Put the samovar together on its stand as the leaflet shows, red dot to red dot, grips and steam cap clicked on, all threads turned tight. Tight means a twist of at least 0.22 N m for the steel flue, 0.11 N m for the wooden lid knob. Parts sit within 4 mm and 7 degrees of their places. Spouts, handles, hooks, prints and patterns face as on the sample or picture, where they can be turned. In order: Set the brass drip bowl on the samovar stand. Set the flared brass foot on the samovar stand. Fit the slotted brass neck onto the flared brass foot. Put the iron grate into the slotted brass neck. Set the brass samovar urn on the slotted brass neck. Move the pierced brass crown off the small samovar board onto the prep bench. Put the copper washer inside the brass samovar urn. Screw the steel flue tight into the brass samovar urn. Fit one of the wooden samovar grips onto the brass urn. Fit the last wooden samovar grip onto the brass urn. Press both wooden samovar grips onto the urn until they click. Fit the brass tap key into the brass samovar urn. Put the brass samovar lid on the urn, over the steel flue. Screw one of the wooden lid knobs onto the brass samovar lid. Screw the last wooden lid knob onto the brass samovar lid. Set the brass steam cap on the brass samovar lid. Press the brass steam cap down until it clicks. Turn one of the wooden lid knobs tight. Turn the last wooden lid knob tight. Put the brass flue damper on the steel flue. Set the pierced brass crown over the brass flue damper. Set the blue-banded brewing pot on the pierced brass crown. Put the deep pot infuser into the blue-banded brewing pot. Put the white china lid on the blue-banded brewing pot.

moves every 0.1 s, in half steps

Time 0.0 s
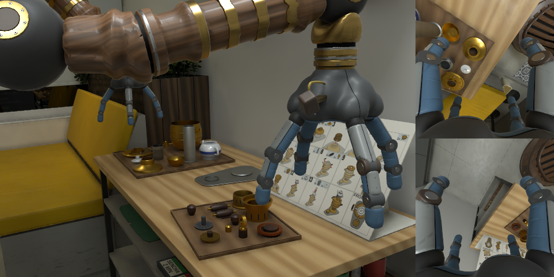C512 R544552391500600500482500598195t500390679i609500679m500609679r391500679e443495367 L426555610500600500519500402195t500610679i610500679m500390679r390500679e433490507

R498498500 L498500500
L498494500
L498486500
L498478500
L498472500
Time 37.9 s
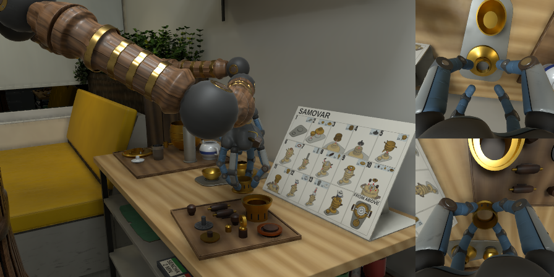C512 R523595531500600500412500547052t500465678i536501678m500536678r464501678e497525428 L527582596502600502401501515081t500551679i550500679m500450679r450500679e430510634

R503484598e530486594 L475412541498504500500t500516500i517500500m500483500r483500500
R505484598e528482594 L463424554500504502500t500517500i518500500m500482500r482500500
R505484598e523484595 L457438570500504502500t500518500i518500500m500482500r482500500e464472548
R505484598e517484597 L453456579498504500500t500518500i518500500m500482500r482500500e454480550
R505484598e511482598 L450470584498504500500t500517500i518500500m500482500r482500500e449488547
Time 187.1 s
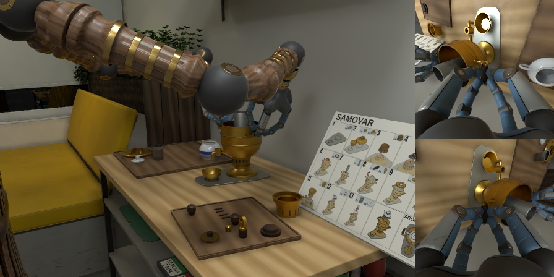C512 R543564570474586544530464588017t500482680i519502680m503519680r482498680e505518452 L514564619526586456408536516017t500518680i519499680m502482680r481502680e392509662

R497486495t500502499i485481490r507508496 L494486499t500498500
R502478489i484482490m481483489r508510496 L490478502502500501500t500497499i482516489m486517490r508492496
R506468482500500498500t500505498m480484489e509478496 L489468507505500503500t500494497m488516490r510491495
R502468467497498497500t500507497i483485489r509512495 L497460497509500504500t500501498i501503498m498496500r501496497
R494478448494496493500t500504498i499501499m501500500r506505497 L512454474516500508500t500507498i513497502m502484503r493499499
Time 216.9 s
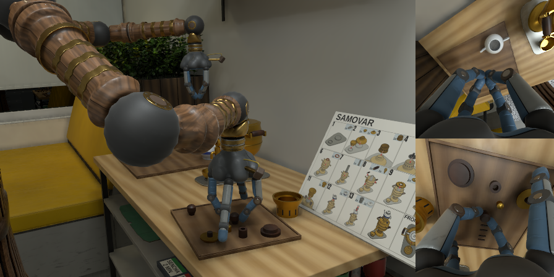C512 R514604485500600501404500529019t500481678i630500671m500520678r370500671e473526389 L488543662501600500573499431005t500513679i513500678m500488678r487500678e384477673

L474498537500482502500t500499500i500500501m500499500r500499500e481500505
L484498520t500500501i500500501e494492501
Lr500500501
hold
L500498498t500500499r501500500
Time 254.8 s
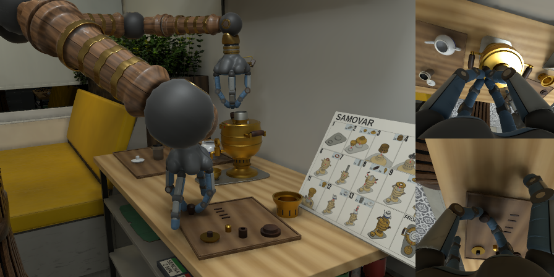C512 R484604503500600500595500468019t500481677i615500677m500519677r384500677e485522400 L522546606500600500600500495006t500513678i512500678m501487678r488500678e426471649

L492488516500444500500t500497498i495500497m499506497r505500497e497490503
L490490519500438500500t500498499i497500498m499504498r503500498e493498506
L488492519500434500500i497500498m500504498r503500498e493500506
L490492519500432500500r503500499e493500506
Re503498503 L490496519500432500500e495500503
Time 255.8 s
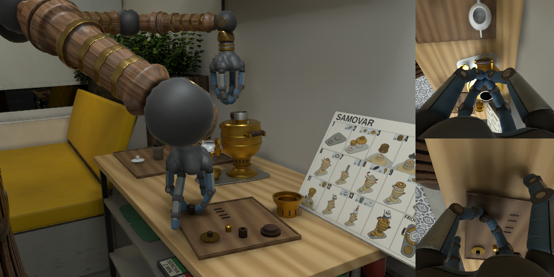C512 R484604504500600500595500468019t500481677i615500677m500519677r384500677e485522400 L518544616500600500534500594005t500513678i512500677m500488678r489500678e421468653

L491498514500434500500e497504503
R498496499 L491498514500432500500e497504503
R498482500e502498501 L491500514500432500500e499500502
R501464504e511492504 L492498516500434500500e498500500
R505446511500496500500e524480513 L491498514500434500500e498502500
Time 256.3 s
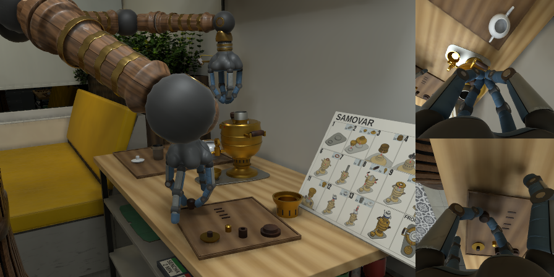C512 R485598504500600500595500468019t500481677i615500677m500519677r384500677e486520400 L517544620500600500470500595005t500513678i512500677m500488678r489500678e418467655

R512432524500494500500e533474527 L493498514500434500500e498502500
R522426542500492500500e544470545 L493498514500434500500e498500500
R532424556500488500500 L492498516500432500500e495502503
R538428567498486500500 L492498516500432500500e495502503
R542434572500486500500 L491498514498434500500e496500501
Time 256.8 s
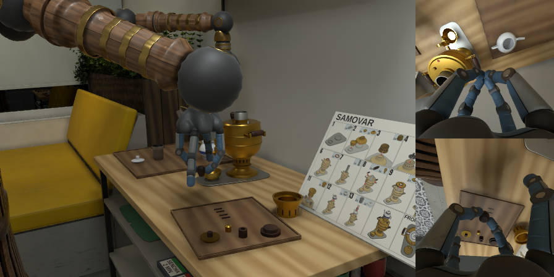C512 R494578518500600500598500479019t500481677i615500677m500519677r384500677e498510412 L515544624500600500418500557005t500513678i512500677m501488678r489500678e416466657

R542440574500486500500 L491500512498434500500e500498500
R543442576500486500500 L491496512500432500500
R545442578501486498500 L493494512500432500500
R545448576501486498500e531462577 L491500512500434500500
R545446576502484500500e529456577 L491498514500434500500
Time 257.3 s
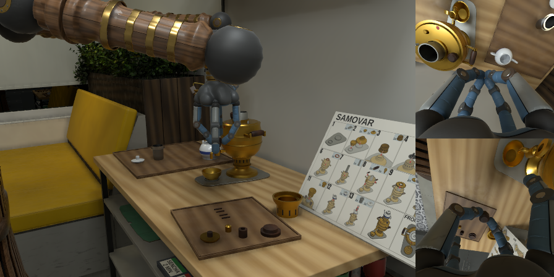C512 R505564537500600500600500491019t500481677i615500677m500519677r384500677e509501434 L514544627500600500400500502005t500513678i512500677m500488678r489500678e414466658

R545446576502484500500e525458578 L491496514500432500500
R545446576501484498500e520460577 L493498514500432500500
R547444577501484498500e515462583 L493496514500434500500
R545446576500486500500e511462582 L491498512500434500500
R545448576500488500500e508460585 L491498512500434500500
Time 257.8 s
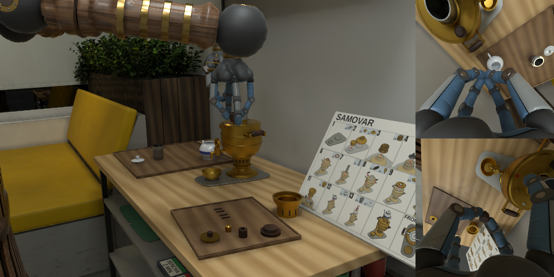C512 R519549559499600499600501506019t500481677i615500677m500519677r384500677e515489455 L512543632500600500419500441005t500513678i512500677m500488678r489500678e411464660

R547452577501488498500e503462583 L491498514500434500500
R547462577501488498500e498470587 L493498514500432500500
R544484572501490498500e493484582 L493498514500432500500
R538508563501492498500e489496568 L491498514500434500500
R526530541503494497500e491510549 L491498514502434500500
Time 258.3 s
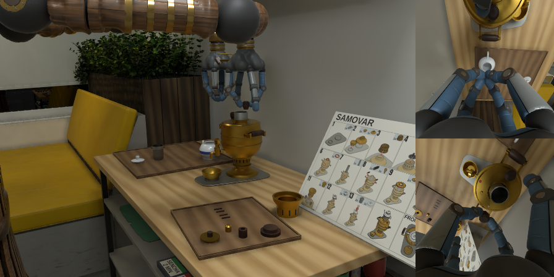C512 R532543580499600499599501517019t500481677i615500677m500519677r384500677e514481477 L511543636500600499472499404005t500513678i512500677m500488678r489500678e409463662

R513542520501496498500e492520529 L493496512502432500500
R505538503501498498500 L493494514500432500500
R501526498 L491496514500434500500e498500500
R499512496 L490496517500434500500e500496500
L490496517500436500500e500498500
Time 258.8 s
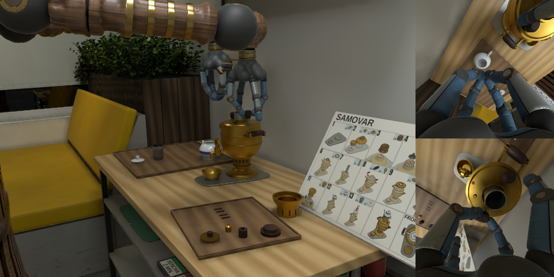C512 R534551583500600500598500519019t500481677i615500677m500519677r384500677e513485480 L509543641500600500536500407005t500513678i512500677m500488678r489500678e406461663

L492498516500442500500
L492498516500452500500
L490498519500466500500
L489498521502478500500
L493498512
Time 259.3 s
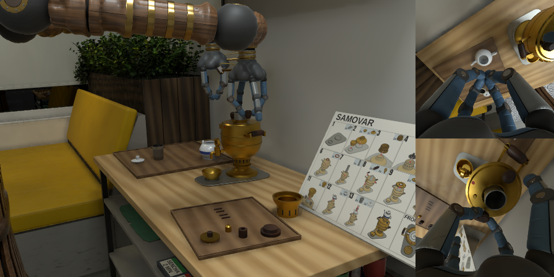C512 R534551583500600500598500519019t500481677i615500677m500519677r384500677e514486480 L506543648500600500571500429005t500513678i512500677m501488678r489500678e403461665

L496498501500498500500
hold
hold
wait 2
R499500496 L499496494
R499500494 L501496494
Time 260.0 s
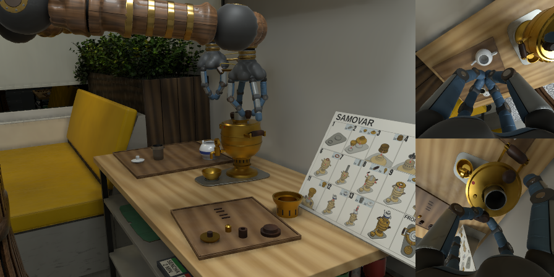C512 R534551583500600500598500519019t500481677i615500677m500519677r384500677e514486480 L506543648500600500571500429005t500513678i512500677m501488678r489500678e403461665

R499498494
L499498496
hold
hold
R497502497t500514492m500478487
R497508495
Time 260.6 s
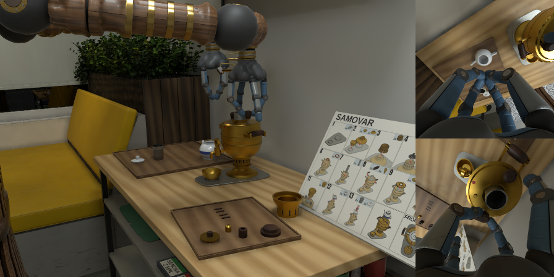C512 R534552583500600500598500519019t500481677i615500677m500519677r384500677e514486480 L506543647500600500571500429005t500513678i512500677m501488678r489500678e403461665

R497510495t500513493m500480488
R497510497
R498510499
R500508498
R499504496t500512493m500481489
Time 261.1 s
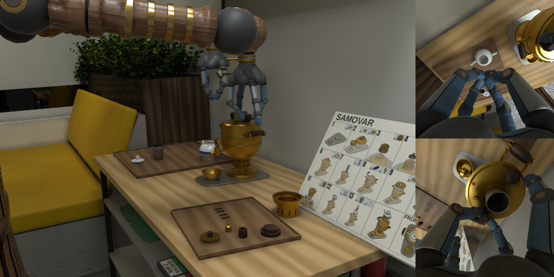C512 R533555582500600500598500519019t500481677i615500677m500519677r384500677e513488479 L506543647500600500571500429005t500513678i512500677m501488678r489500678e403461665

hold
hold
hold
hold
R498498499500522500500
R498498499500548500500e497500507
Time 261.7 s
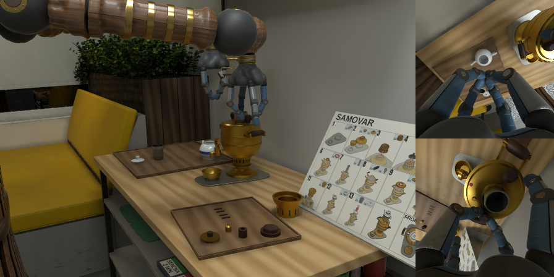C512 R533555582500600500600500506019t500481677i615500677m500519677r384500677e513488479 L506543647500600500571500429005t500513678i512500677m501488678r489500678e403461665

R500498498500556500500
R499498496500552500500t500509495m500486492
R497496497502532500500t500503499m500495498
R500494498t500499500m499500500
Rt500499500m499501500
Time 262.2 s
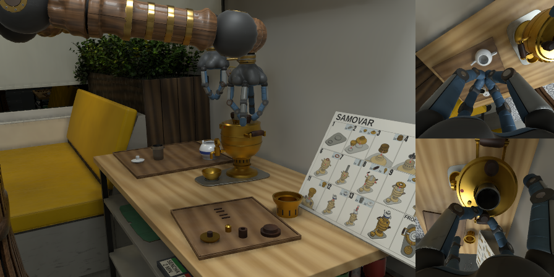C512 R533555582500600500597500475021t500480678i615500677m501520678r384500677e513489479 L506543647500600500571500429005t500513678i512500677m501488678r489500678e403461665

Rt500499499m499502499
Rt500498499m500502499
R497494497i502500499m500502500r498500499 L499498494
R497482497i504500498r496500498 L504498483500502500500
R499466496t500498501i514500493m500502501r484500491 L511498469500504500500e527500485
R497446488t500498501i522500487m500503501r481500489 L519498450500506500500e538498479
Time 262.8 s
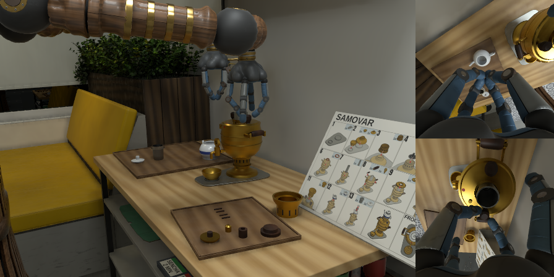C512 R533551582500600501597500476027t500477677i620500674m500523678r379500675e513487479 L508543644500600500570500428005t500513678i512500677m501488678r489500678e405461664

R494438475t500500501i526500483m500500501r475500483 L526498434502508500500
R487450446500498500500t500502499i517500488m500496498r484500488e509482461 L532498418502510500500
R480472416t500501500i509500493m500499500r490500492e511494432 L536498409500512500500
R478498400500496500500t500503498i501500499m500494497r498500498e507512416 L537498405500514500500
R478518398t500499501i501500499m500501501r498500498e501522409 L539500404500516500500
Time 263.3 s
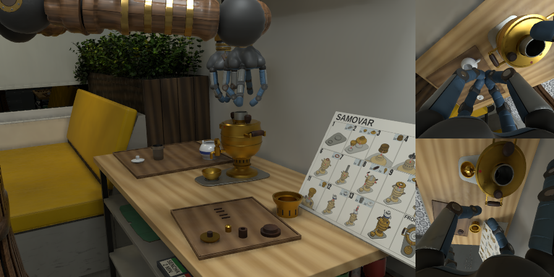C512 R530541566501600501598499478025t500477677i646500658m500522677r355500658e516484463 L517543622500600500562500421005t500513678i512500677m500488678r489500678e418461655

R478528400499496502500t500502499i499500501m500496498r501500501e496528413 L538500407500516498500
R477532403499496502500t500507497i494500505m500489495r506500505e491528410 L536500407500516498500
R475534403499496502500t500499501i500500499m500503501r500500499 L536498409500514500500
R475534403499496502500i502500498m500506503r498500498 L535498412500514500500e558508441
R477534405499496502500 L530500419500512498500e553506444
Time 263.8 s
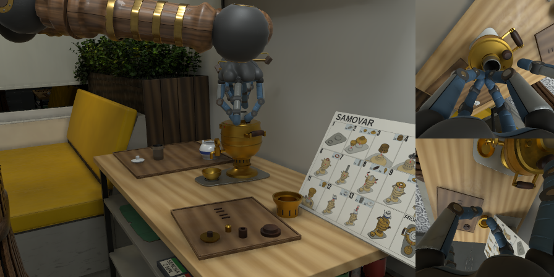C512 R524550539501600501598500482023t500478678i644500659m500520677r356500659e512492435 L528544597499600500549500413005t500513678i512500677m501488678r489500678e433462641

R477534405498496500500 L527502430500510498500e542510451
R475534405498496500500 L522506445
R474534408499496502500 L515510459500504500500
R476532409498496500500e460516417 L509514475
R476532407498496500500 L501516487
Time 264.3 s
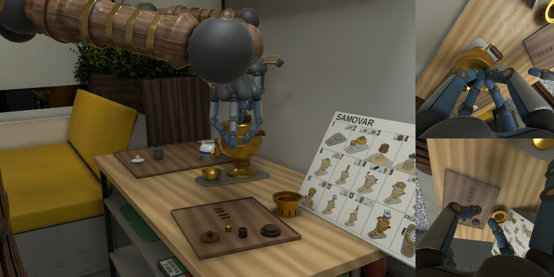C512 R517560512501600501599500486027t500476679i646500657m500523678r354500657e501498409 L534546582499600500544501410005t500513678i512500677m500488678r489500678e442465631

R476534407498496500500 L497508497
R476536409498496500500
R477544413498496500500
R481554418498496500500e442516436
R483566428498496500500e444518445
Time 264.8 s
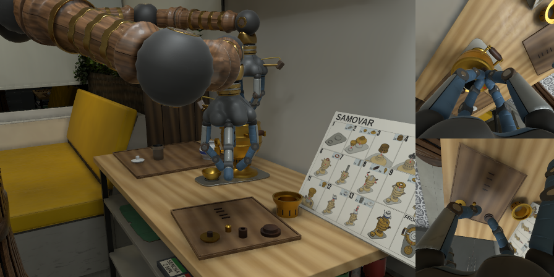C512 R512572487501600500600499490027t500476679i646500657m500523678r354500657e484504387 L534547581500600500544500410005t500513678i512500677m500488678r489500678e442465631

R483572438e447524457
R486574456500498500500e456528471
R491572469500498500500
R493564481498498500500
R496552491
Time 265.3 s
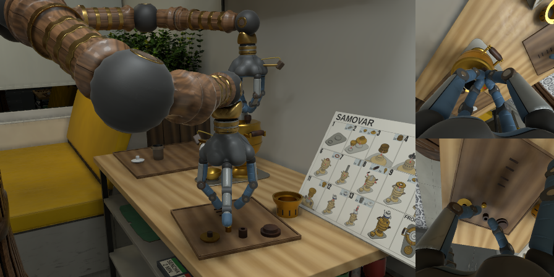C512 R509592476500600500600500493027t500476679i646500657m500523678r354500657e472511379 L534547581500600500544500410005t500513678i512500677m501488678r489500678e442465631

R495540497
R498528499
R498512499
hold
hold
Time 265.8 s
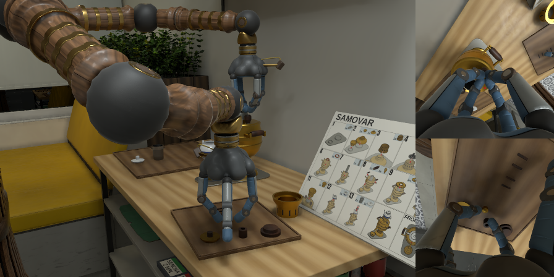C512 R509599475500600500600500493027t500476679i646500657m500523678r354500657e470515379 L534547581500600500544500410005t500513678i512500677m501488678r489500678e442465631

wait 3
R497498503
R497498505 L497498505
hold
hold
L496500501
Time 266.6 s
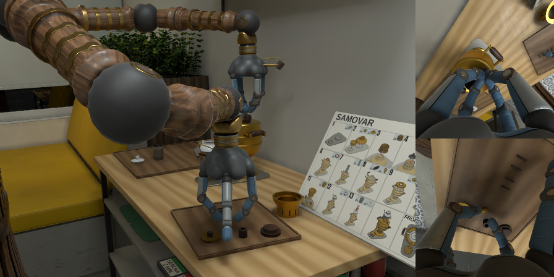C512 R509599476500600500600500493027t500476679i646500657m500523678r354500657e471515380 L534547582500600500544500410005t500513678i512500677m501488678r489500678e442465631

hold
hold
L494504501
L494510501
L497512503
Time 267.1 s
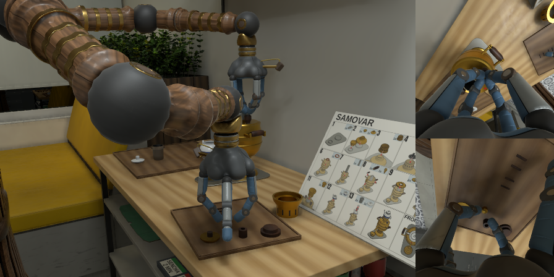C512 R509599475500600500600500493027t500476679i646500657m500523678r354500657e470515379 L533549582500600500544500410005t500513678i512500677m501488678r489500678e442466631

L497510503500504498500
L496506501500538498500e501506498
Re507496503 L498506500500574500500
L498504500500592500500i497500499
L498506500500596500500e503510495
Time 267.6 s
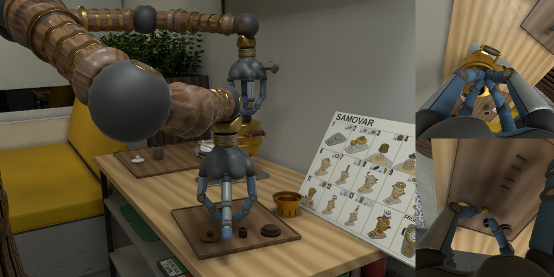C512 R509599475500600500600500493027t500476679i646500657m500523678r354500657e471514379 L533550582500600500499500400005t500513678i512500678m500488678r489500678e441467631

L497506503500596500500
L497504503500596500500e505510495
L498506500500596500500
L496506501500596500500e505512495
L496506501500596500500
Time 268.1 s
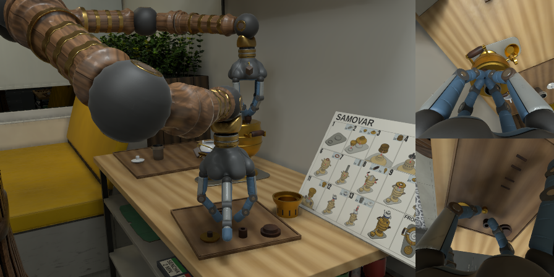C512 R509599475500600500600500493027t500476679i646500657m500523678r354500657e471514380 L534550582500600500426500433005t500513678i512500678m500488678r489501678e441469632

L496506501500596500500e503508495
L496506501500596500500
L496506501500596500500e505508495
L496506501500596500500
L496506501500596500500e505508495
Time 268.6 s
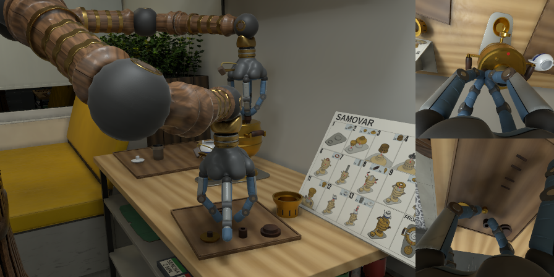C512 R509599475500600500600500493027t500476679i646500657m500523678r354500657e471514380 L534550582501600500404501527005t500513678i512500678m500488678r489501678e441470632

L496506501500594500500
L496506501500592500500e505510495
L496506501500592500500
L496506501502592500500e503506495
L496506501502592500500
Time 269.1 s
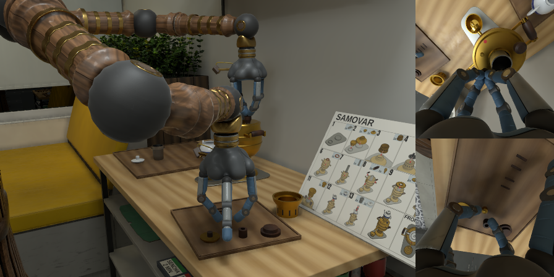C512 R509599475500600500600500493027t500476679i646500657m500523678r354500657e471514379 L534550582501600499452501588005t500513678i512500678m500488678r489500678e441470632

L496506501500592500500e503506495
L496506501500592500500
L497506503500592500500e503506495
L496506501500592500500
L496506501500592500500e506506492
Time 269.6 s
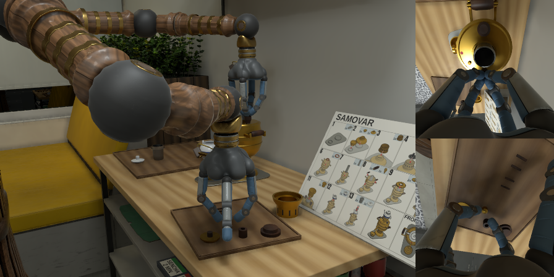C512 R509599475500600500600500493027t500476679i646500657m500523678r354500657e471514379 L534550582500600499537500593006t500513678i512499678m500487678r488500678e441471632

L496506501500590500500
L496506501500592500500
L496506501500594500500e503504495
L496506501500594498500
L496506501500596498500
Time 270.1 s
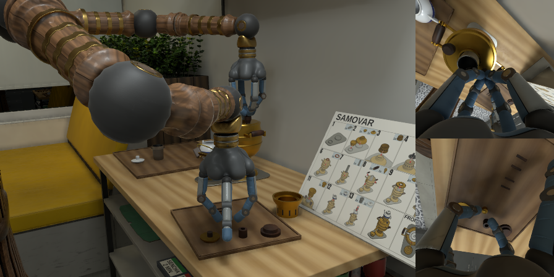C512 R509599475500600500600500493027t500476679i646500657m500523678r354500657e471515379 L534550582500600500598500522006t500513678i512499678m500488678r488500678e441471632

L497504503500596500500e503504495
L497506503500574500500
L496506501500536500500
hold
hold
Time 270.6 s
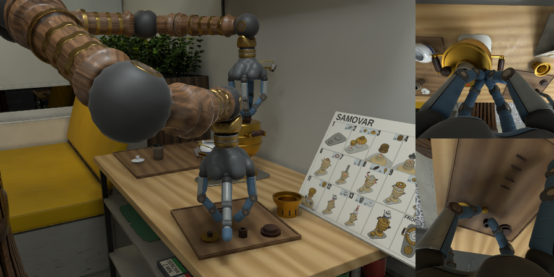C512 R509599475500600500600500493027t500476679i646500657m500523678r354500657e471514379 L533550582500600500595500470006t500513678i512500678m500488678r488501678e441471632

L496496501500460500500
L496488501500418500500t500501501i502500501m500499501r498499501e503494497
L496486501500406500500t500499500i499500499m500502499r501500499e503490495
L496492501500406500500t500498499i497500498m500504498r504500498e503498495
R496498501 L496496501500406500500t500499500i500500501m500501500r500500501e503504495
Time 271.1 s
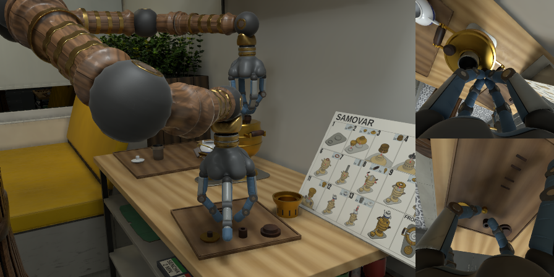C512 R509599475500600500600500493027t500476679i646500657m500523678r354500657e471514379 L533549582500600500593500536006t500513678i512500678m500487678r488500678e441470632

L496496501500406500500r499500501
L496498501500406500500i500500501e504498493
L498500500500406500500
L498498499500406500500e504500493
L496498499500406500500
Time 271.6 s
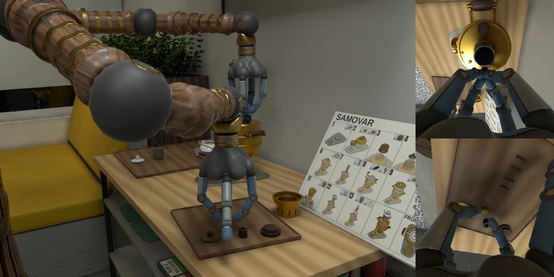C512 R509599476500600500600500493027t500476679i646500657m500523678r354500657e471514379 L533548582500600500528500596007t500513679i513500679m500487679r487500679e441469632

L496498501500406500500e506500492
L497500503500406500500
L498498500500406500500e504500493
L496498501500406500500
Re505500503 L496498501500406500500e504498493
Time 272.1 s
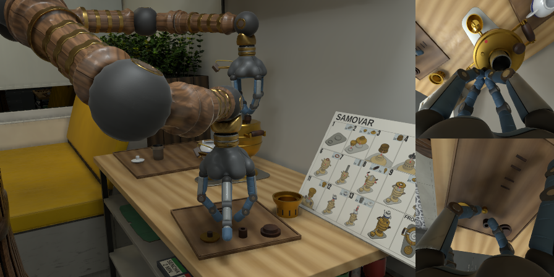C512 R509599476500600500600500493027t500476679i646500657m500523678r354500657e471514380 L533548582500600500442500581007t500513679i513500679m500487679r487500679e441469632

L496500501498406500500
L498498500500406500500e504500493
L496498501500406500500
L496498501500406500500e504496493
L497500503500406500500
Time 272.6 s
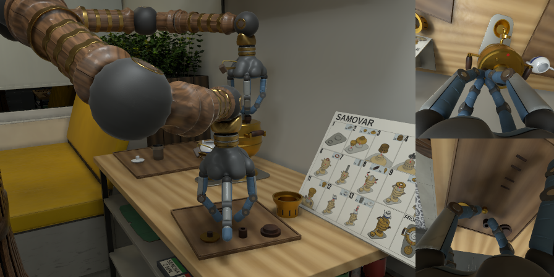C512 R509599476500600500600500493027t500476679i646500657m500523678r354500657e471514379 L533549582500600500400500503007t500513679i513500679m500487679r487500679e441468632

L498496500500406500500e504496493
L498496500500406498500
L496498501500406498500
L494500501500406500500e506500492
L496498501500406500500
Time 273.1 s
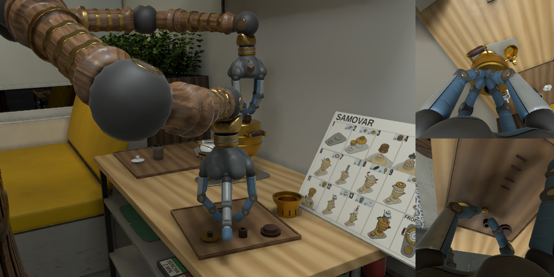C512 R509599476500600500600500493027t500476679i646500657m500523678r354500657e471514379 L533549582500600500436500423007t500513679i513500679m500487679r487500679e441466631

L498498500500406500500e504500493
L496498501500406500500e504496493
L496498501500406498500
L498498500500406498500e503500495
L496498501500406500500
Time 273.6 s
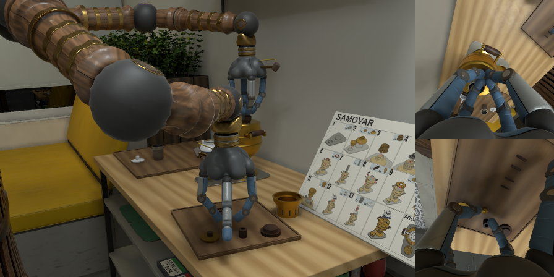C512 R509599476500600500600500493027t500476679i646500657m500523678r354500657e471514379 L533549582500600500522500402007t500513679i513500679m500487679r487500679e441465631

L496498501500412500500e504496493
L499504502500470500500
L501510504500544500500
L501512504500584498500e507520494
L500508502500594498500e505512495
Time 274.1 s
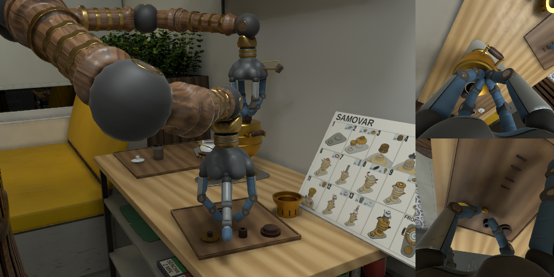C512 R509599476500600500600500493027t500476679i646500657m500523678r354500657e471514379 L534550582500600500524500403007t500513679i513500679m500487679r487501679e442466631

L499504502500594500500e504506493
L499504502500594500500
L499504502500596500500
L497504503500596500500e505508495
L497504503500594500500r502498500
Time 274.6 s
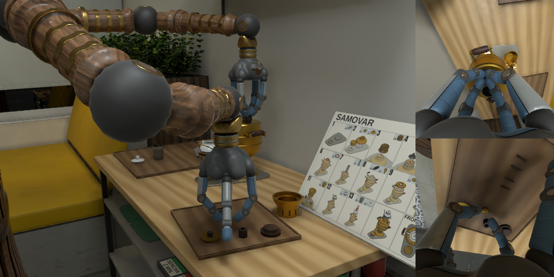C512 R509599476500600500600500493027t500476679i646500657m500523678r354500657e471514379 L534550583500600500438500421007t500513679i513500679m500487679r486501679e442467631

L496504501500594500500r502498499e503508495
L496504501500596500500i499501499
L496504501500596500500e503512495
L496504501500594500500
L496502501500594500500i498502499e503508495
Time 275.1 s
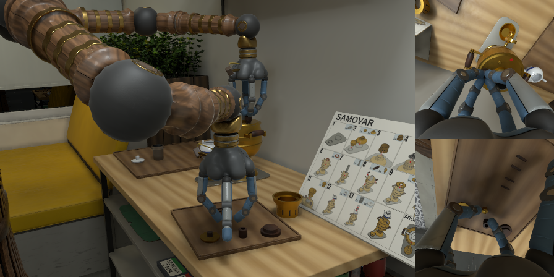C512 R509599476500600500600500493027t500476679i646500657m500523678r354500657e471514379 L534550582500600500400500500006t500513679i514499679m500487679r487500679e442469631

L497502503500596500500
Re505500503 L497502503500596500500t500499500i497502499e503504495
L497502503500594500500
L497502503502594500500e501504496
L497504503501596498500
